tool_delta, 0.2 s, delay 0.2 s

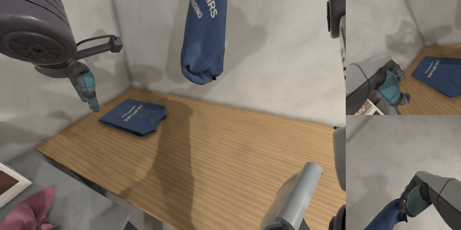R 137 -274 532, 15 70 70, 14 -72 68, 0, tips 21 41 153, 28 61 154, 4 60 154. L -259 190 319, -11 99 13, 62 17 -76, 45, tips 21 -25 153, 30 -91 155, 6 -91 155. Base. Head -35 38. Camera 474, 0 61 79, 100 0 0

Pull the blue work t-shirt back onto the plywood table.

R500502497499500500500t504529490i500480491m502492495 L500501500500500500501t500500500i500499500m500500500 B500500500 E500500
